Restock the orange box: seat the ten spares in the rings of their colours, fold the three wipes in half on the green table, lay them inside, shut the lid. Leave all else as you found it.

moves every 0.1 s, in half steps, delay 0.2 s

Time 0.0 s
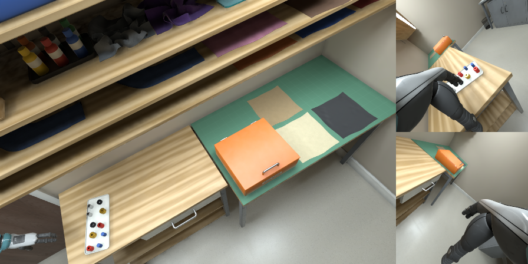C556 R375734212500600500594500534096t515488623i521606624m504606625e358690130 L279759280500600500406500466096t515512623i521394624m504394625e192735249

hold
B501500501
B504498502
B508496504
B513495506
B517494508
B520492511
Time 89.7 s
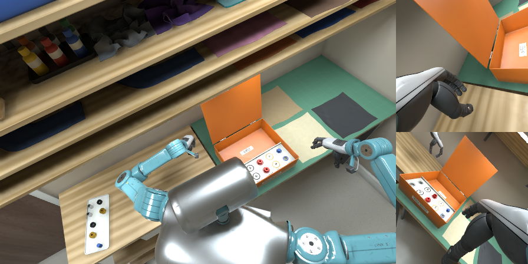C556 R606729356500600500444500583096t515488623i521606624m504606625e631690267 L457753389501600500485500401032t515477624i522430625m504429626e389730338

L395502500501472503500
L391502495501470503500
L394504493500468500500e454456431
L395506486500468500500e476502417
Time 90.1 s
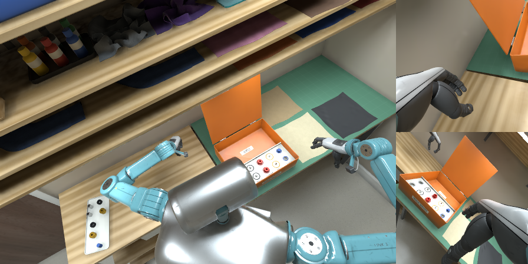C556 R606729356499600500444500583096t515488623i521606624m504606625e631690267 L438754389500600500502500400032t515477624i522430625m504429626e378721329

L393506478500466500500
L392506471499466502500
L394508466499464502500
L398510459499464502500
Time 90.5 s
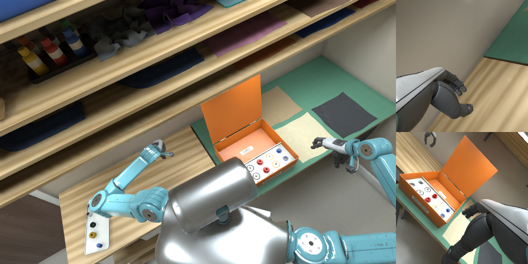C556 R606729356499600500444500583096t515488623i521606624m504606625e631690267 L413755385501600500528500404032t515477624i522430625m504429626e372721307

L404512451501462503500
L412512443501462503500e523520418
L419512438501462503500e524514423
L424514432503462504500e531514419
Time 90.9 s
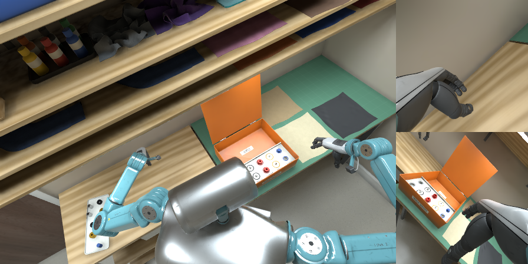C556 R606728356499600500444500583096t515488623i521606624m504606625e631690267 L393757375500600501552501415032t515477624i522430625m504429626e377727289

L429518427504462502500e538514418
L433518423504462502500e544510419
L438520418502462501500e547506423
L441520415502462501500e551504427
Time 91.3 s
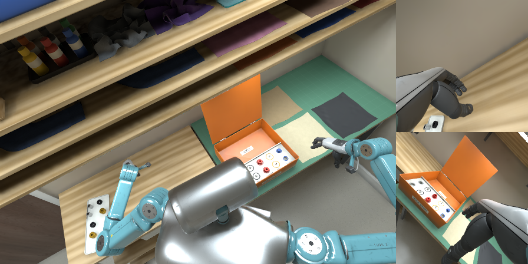C556 R606729356500600500444500583096t515488623i521606624m504606625e631690267 L380759363499600503571503430032t515477624i522430625m504429626e382730276

L442520414502462501500e554504431
L443520412501462503500e553500437
L444520410503462504500e555498442
L446518411504464502500
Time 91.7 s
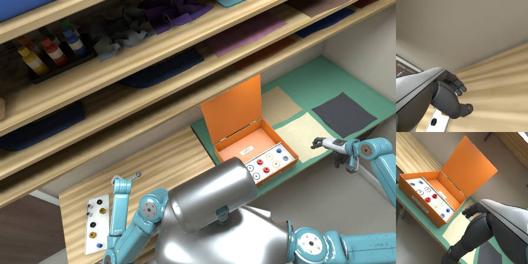C556 R606729356500600500444500583096t515488623i521606624m504606625e631690267 L367764345498600504588504452032t515477624i522430625m504429626e393731260

L448516410505468503500
L453514406505472504500
L457512401506476505500e567482450
L461512398506476505500e557464448
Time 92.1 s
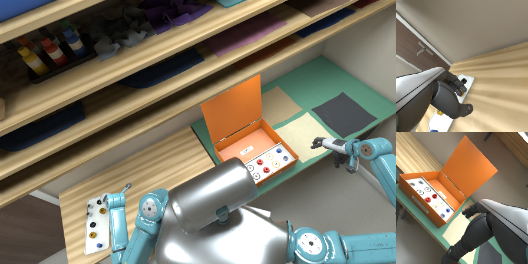C556 R606729356500600500444500583096t515488623i521606624m504606625e631690267 L356767326495600507597507475032t515477624i522430625m504429626e405730249

L463512397506476505500e540438446
L465512398505476504500e526426451
L463514399506476505500e519426461
L459518402506474505500e521454475
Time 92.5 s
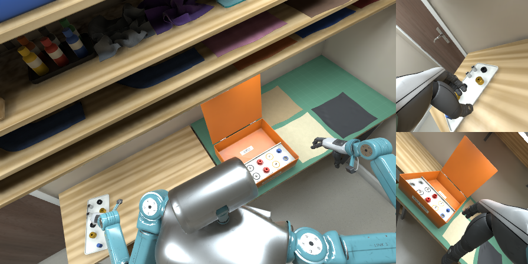C556 R606729356500600500444500583096t515488623i521606624m504606625e631690267 L347770304490599510599511493032t515477624i522430625m504429626e416722238

L461526412506474505500e520482487
L464536433505478503500e503498499
L467540457504486502500e493500501
L476538477e483504507
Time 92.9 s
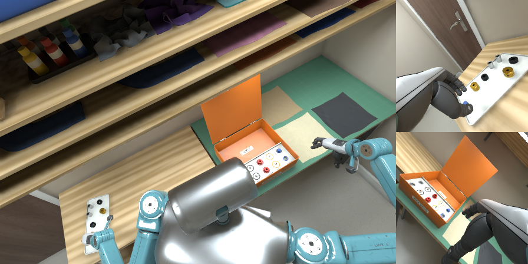C556 R606729356500600500444500583096t515488623i521606624m504606625e631690267 L338775284484598512598514513032t515477624i522430625m504429626e421712232

L487534489e487502505
L496524498e492502503
L498518499e494504504
L500518500e494504504
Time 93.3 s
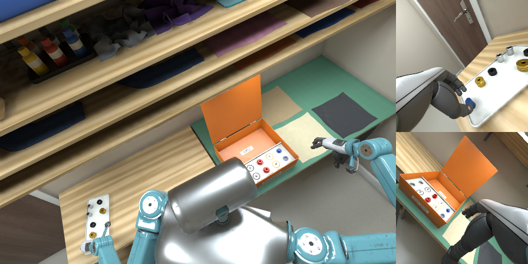C556 R606729356500600500444500583096t515488623i521606624m504606625e631690267 L335782280484598512598514516032t515477624i522430625m504429626e418712233

L500518500e492500503
L500516500e491502505
L500514500e496504503
Le497500501
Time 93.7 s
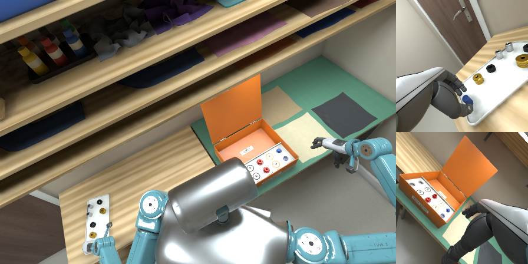C556 R606728356500600500444500583096t515488623i521606624m504606625e631690267 L335785280484598512598514516032t515477624i522430625m504429626e417713233

hold
hold
hold
Lt500498500i500502500m500503500
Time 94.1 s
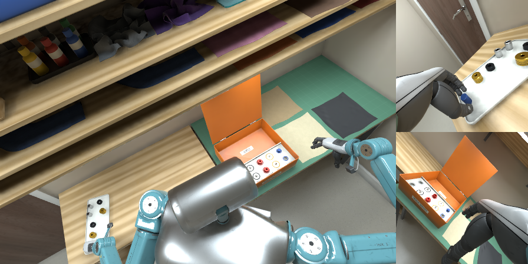C556 R606729356500600500444500583096t515488623i521606624m504606625e631689267 L335787280483598512598515516032t515477624i522430625m504429626e416713233

Lt500495500i500505500m500505500
Lm500505500
Lt500496500i500505500m500506500
Lt500496500i500505500m500506500
Li500505500m500506500
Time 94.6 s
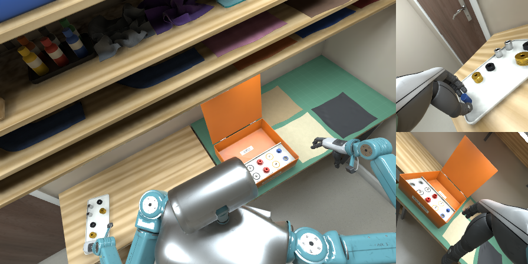C556 R606729356500600500444500583096t515488623i521606624m504606625e631689267 L335787280483598512598515516024t515473624i522434625m504434626e416713233

Lt500496500i500505500m500506500
Lt500496500i500506500m500506500
Lt500501500i500506500m500506500
Lt500497499i499503499m500502499
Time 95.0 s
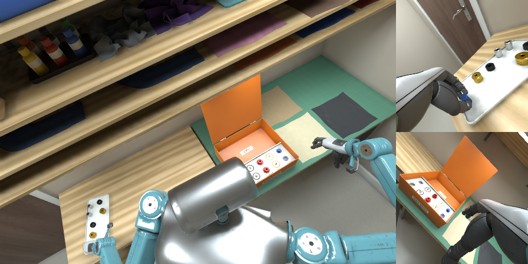C556 R606729356500600500444500583096t515488623i521606624m504606625e631689267 L335787280483598512598515516013t515469624i522440626m504441626e416713233

Lt501488496i499506497m500502497
Lt502479494i499509496m500503497
Lt502479493i499510495m500505497
Lt502483495i499510496m500506498
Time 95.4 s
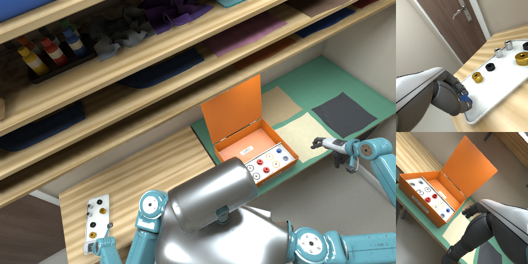C556 R606729356500600500444500583096t515488623i521606624m504606625e631689267 L335787280484598512598514516011t515469624i521442625m504443625e416713233

Lt501488496i499509497m500505498
hold
hold
L500478500e512498495
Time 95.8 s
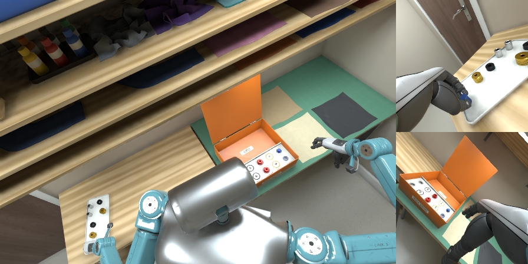C556 R606729356500600500444500583096t515488623i521606624m504606625e631689267 L335787280484598512598514516010t515467624i521442625m504443625e416713233

L500454504e516500495
L504432520500504500500e517496493
L507424541500510500500e504494497
L509434567500512500500
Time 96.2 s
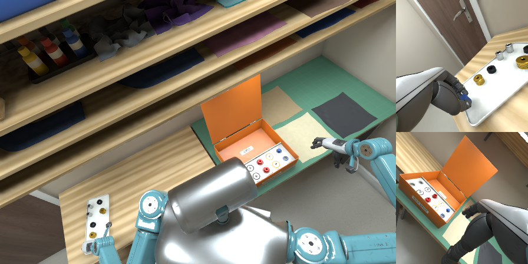C556 R606729356500600500444500583096t515488623i521606624m504606625e631690267 L335780281484598512598514516010t515468624i521442625m504443625e419712232

L514452589500512500500e470516516
L522466600500516500500e478548527
L528476601500520500500e488574539
L534482599500524500500e491578545
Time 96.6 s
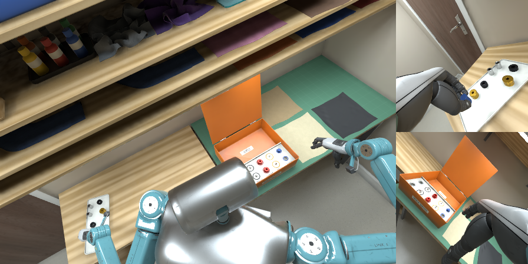C556 R606729356500600500444500583096t515488623i521606624m504606625e631690267 L337768296485598514599515507010t515468624i521442625m504443625e414716235

L537486601500524500500
L543490599500522500500
L546492596502522501500
L550492594502524501500
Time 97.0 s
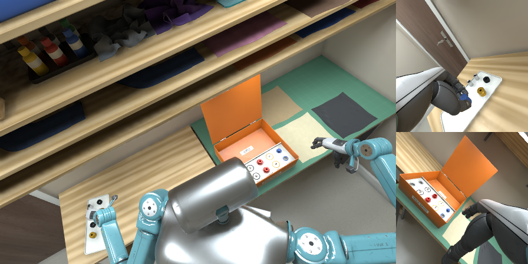C556 R606729356500600500444500583096t515488623i521606624m504606625e631690267 L344764315487598515599515493010t515468624i521442625m504443625e412727242

L553490593500524500500
L558490591501528498500e456512543
L559490589501530498500e455506542
L560490587500532500500t501486496e455506547
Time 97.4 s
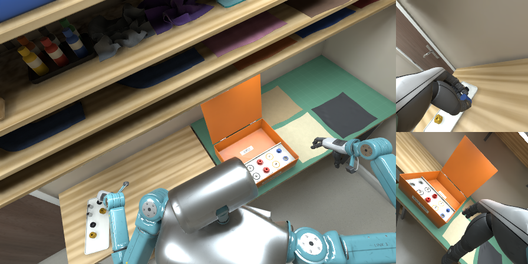C556 R606729356500600500444500583096t515488623i521606624m504606625e631690267 L356762337489598518595515474010t515468624i521442625m504443625e402733253

L560490587500534500500t501487496m501504499e456508554
L562492586501534498500e457508559
L564492587501534498500e459506565
L566490584500532500500m500505498e459504569
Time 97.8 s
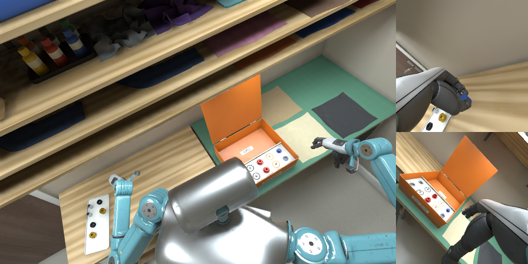C556 R606729356500600500444500583096t515488623i521606624m504606625e631690267 L369760356494598520587515452010t515467624i521442625m504443625e392734264

L569492581500532500500t501486496e463502571
L574492576501534498500t501484495i500510496m500506497e467500571
L578490572503536499500t501482494i500512495e470494570
L585490562502534501500i499512495
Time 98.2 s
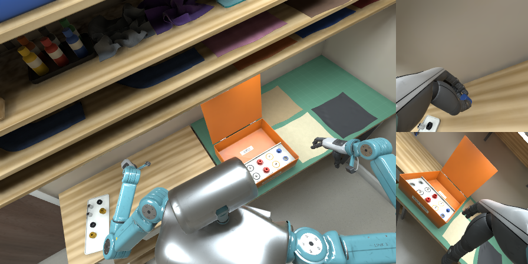C556 R606729356500600500444500583096t515488623i521606624m504606625e631690267 L383759373499598520573515433010t515467624i521442625m504443626e384735279

L591490556500534500500t502481494
L595490547501532498500m501506497
L599492540501530498500
L602492532501530498500
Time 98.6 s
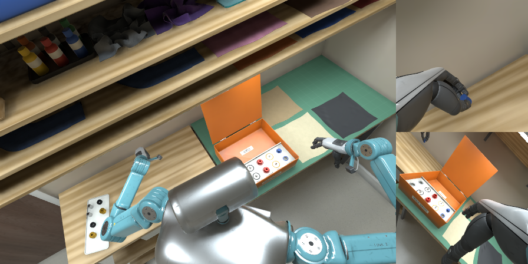C556 R606729356500600500444500583096t515488623i521606624m504606625e631690267 L399757385503598521557515419009t514467624i521443625m504443625e381734291

L603490526500530500500e496490576
L604490520501528498500e504490578
L606492516501528498500e518500578
L607492513499528497500
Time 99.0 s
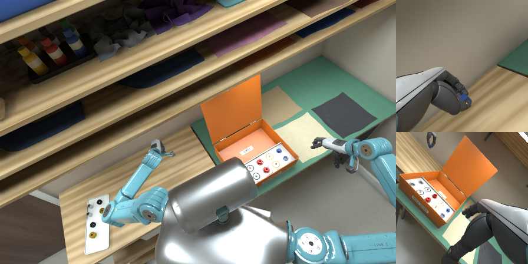C556 R606729356500600500444500583096t515488623i521606624m504606625e631690267 L420755392507598520538515409009t514467624i521443625m504443625e379733307

L607492510500530500500
L607494504501530498500
L607496499501530498500
L607498490499526497500e558526555
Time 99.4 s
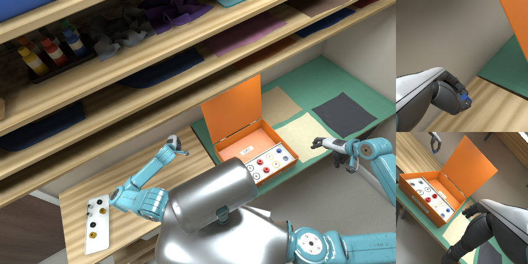C556 R606729356500600500444500583096t515488623i521606624m504606625e631690267 L443753395511598518518515403009t514467624i521443625m504443625e385734323

L605500480498522499500e562524551
L601500467500518500500e568530538
L598500455501516498500e574534527
L594500446499514497500e577534520
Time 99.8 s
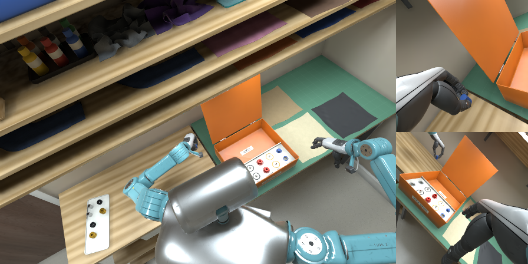C556 R606729356500600500444500583096t515488623i521606624m504606625e631690267 L465753393514598515500515401009t514467624i521443625m504443625e397740334

L592500445498514499500e581530517
L593500447500514500500
L595500451500514500500
L600500460498514499500
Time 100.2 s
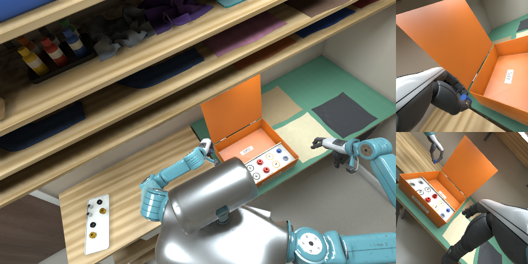C556 R606728356500600500444500583096t515488623i521606624m504606625e631690267 L488753381516598513488515402009t514467624i521443625m504443625e417749340

L604500471498512499500
L605500482500508500500e595500515
L606500494501506498500e593492515
L607502504501504498500e590488511
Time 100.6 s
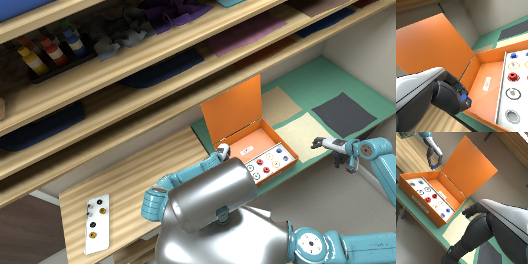C556 R606729356500600500444500583096t515488623i521606624m504606625e631690267 L509753373517598511480515403009t514467624i521443625m504443625e438751343

L607504508e590484506
L606504512500504500500t503481493e587478505
L607504513e578466514
L607506514499504497500e570448530
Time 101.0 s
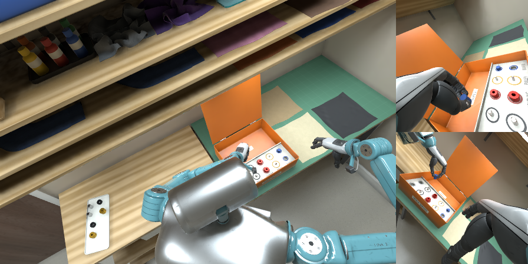C556 R606729356500600500444500583096t515488623i521606624m504606625e631690267 L532754374517598511477515404009t514467624i521443625m504443625e457748344

L606508516e566434539
L605510518501502498500e567426535
L606512516501502498500e573422525
L601524512e573426509
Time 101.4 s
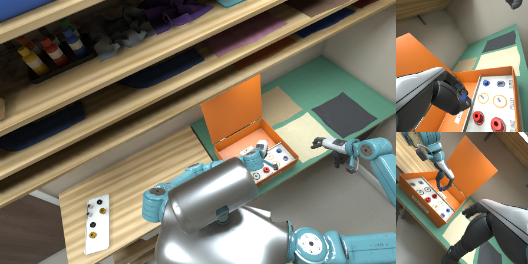C556 R606729356500600500444500583096t515488623i521606624m504606625e631690267 L554755377518598511475515404009t515467624i521442625m504443625e472735351

L594538508498502499500e572434493
L572550507e559450484
L549556504e543468481
L523552503499500497500e522486486
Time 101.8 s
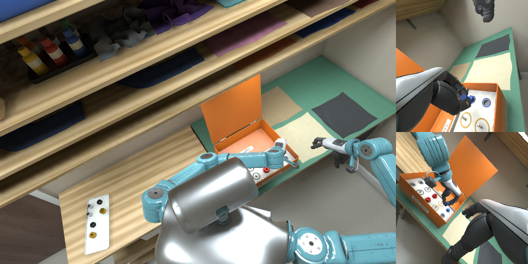C556 R606729356500600500444500583096t515488623i521606624m504606625e631690267 L575761379517598511473515405009t515467624i521442625m504443625e487721350

L506542501e506500492
L500524500
hold
L500502500
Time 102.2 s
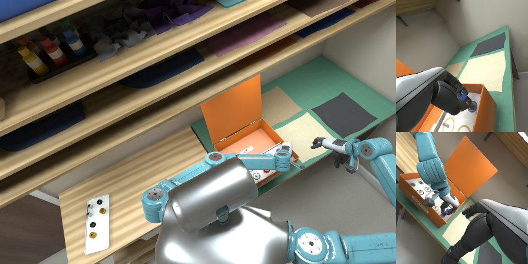C556 R606728356500600500444500583096t515488623i521606624m504606625e631690267 L579771379518598511474515405009t515467624i521442625m504443625e491719348

hold
hold
L499502502
L499504502
L499508502
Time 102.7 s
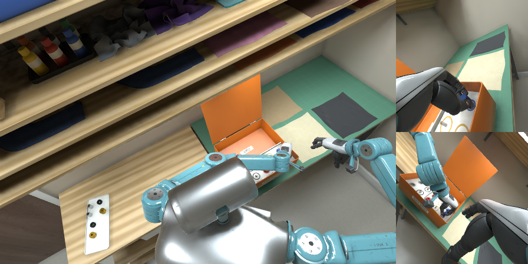C556 R606729356500600500444500583096t515488623i521606624m504606625e631690267 L579771379518598510474515405009t515467624i521442625m504443625e491719348

L499510502
L500510500
L501508498
L501508498
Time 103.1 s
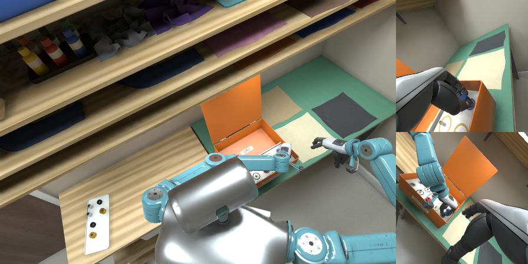C556 R606729356500600500444500583096t515488623i521606624m504606625e631690267 L579773380518598510474515405009t515467624i521442625m504443625e491720347

L500510500
L499510502
L500500500
hold
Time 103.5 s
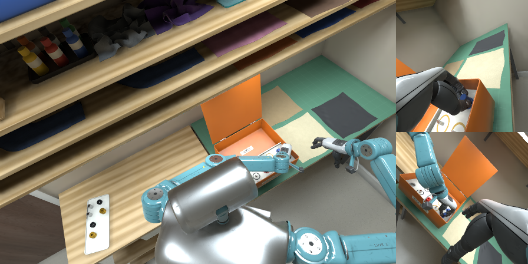C556 R606728356500600500444500583096t515488623i521606624m504606625e631690267 L579774380518598510473515405009t515467624i521442625m504443625e491721347

hold
hold
hold
hold
hold
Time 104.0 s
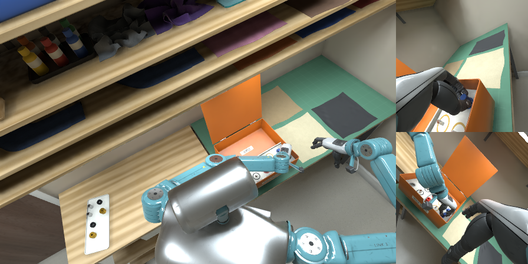C556 R606729356500600500444500583096t515488623i521606624m504606625e631690267 L579774380518598510474515405009t515467624i521442625m504443625e491721347

L499502502
L499504502
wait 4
L499502502
L500502500t503481493i500511496m500506498
L500500500
L498498499
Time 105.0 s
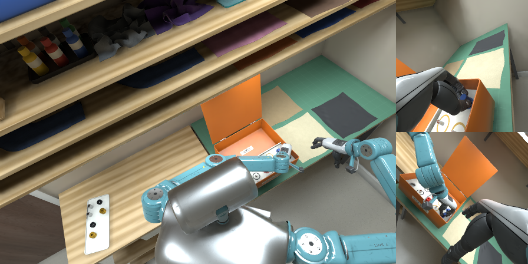C556 R606729356500600500444500583096t515488623i521606624m504606625e631690267 L579774380518598510474515405009t515467624i521442625m504443625e491721347

L497500501
L500502500t502488496i498507498m500505498
L503504499
hold
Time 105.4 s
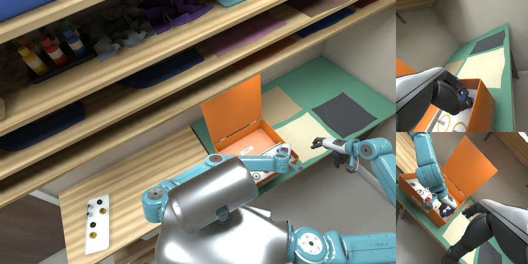C556 R606729356500600500444500583096t515488623i521606624m504606625e631690267 L579774380518598510474515405009t515466624i522442625m504442626e490721347

L501506498t502486496i499509497
L499504497t502485495i500511496
L497502501t502483494i499512495m501506497
L498502504t502482493i499512495
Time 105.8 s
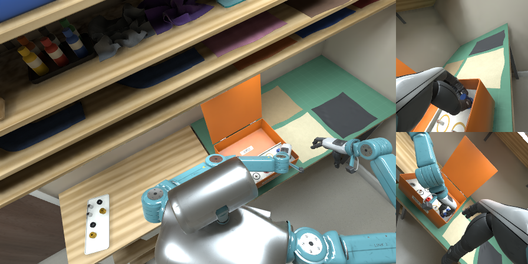C556 R606728356500600500444500583096t515488623i521606624m504606625e631690267 L579774379518598511474515405009t515467624i521441626m504443625e491721346

L501500503
L503498504
Lt502485495i499510497m500505498
L501502503t501488496i499508497m500504498
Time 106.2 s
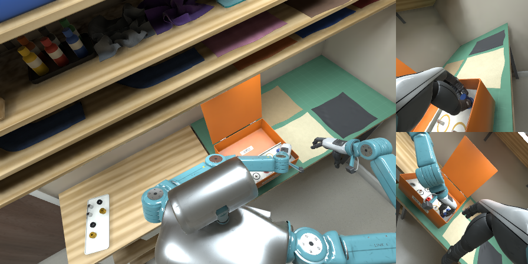C556 R606729356500600500444500583096t515488623i521606624m504606625e631690267 L579774380518598510474515405009t516466623i521442625m504443625e491721347

L500504500
L500506500
Lt501486496
L498506499t501485495i499510496m500505498
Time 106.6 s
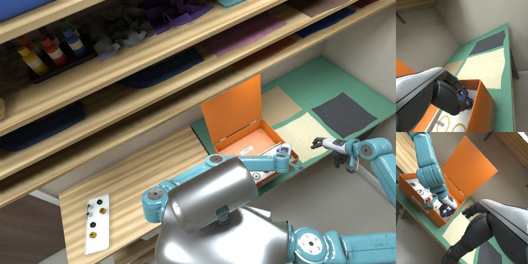C556 R606728356500600500444500583096t515488623i521606624m504606625e631690267 L579774380518598510474515405009t516467623i521442625m504443625e491721346

Lt501483494i499511496m501506498
Lt501482494i499512496
hold
L498504499
